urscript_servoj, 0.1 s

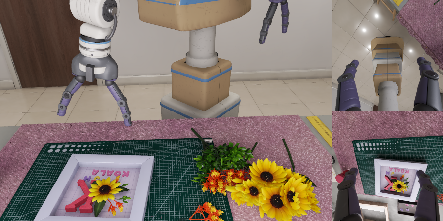R joints 41 104 -56 115 -80 -1 64, 158 -588 882, -13 -11 -99, 75 64 -17, 126, tips 0 -75 146, 0 74 147. L joints 118 -12 -101 99 -69 23 -68, 284 -12 963, 0 0 -100, 0 -100 0, 126, tips 0 75 146, 0 -74 147. Torso joints 486. Camera 649 -847 1198, -62 61 -50, 71 70 -3
servoj([0.7136, 1.8218, -0.9778, 2.0026, -1.3975, -0.0117, 1.1170]) # right
rq_move(0) # right
set_thumb([0.000, -0.075, 0.146]) # right
set_index([0.000, 0.074, 0.147]) # right
servoj([2.0522, -0.2083, -1.7615, 1.7246, -1.2126, 0.3965, -1.1793]) # left
rq_move(0) # left
set_thumb([0.000, 0.075, 0.146]) # left
set_index([0.000, -0.074, 0.147]) # left
set_torso([0.486])

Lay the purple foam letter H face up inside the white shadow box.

halt
